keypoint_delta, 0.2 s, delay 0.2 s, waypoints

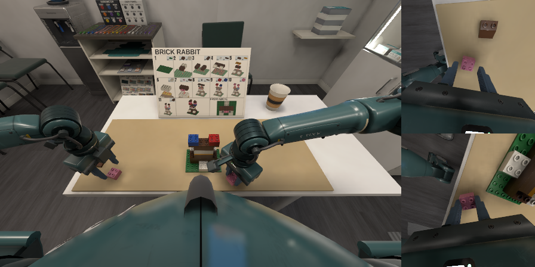R 107 448 200, 0 100 0, -58 0 81, 31. L -300 428 222, 0 100 0, 28 0 96, 46. Base. Head 0 49. Camera 1215, 0 75 66, 100 0 0

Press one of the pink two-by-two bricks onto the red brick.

R500436500480500523519500479 L500500500499500501500500500 B500500500 E495500
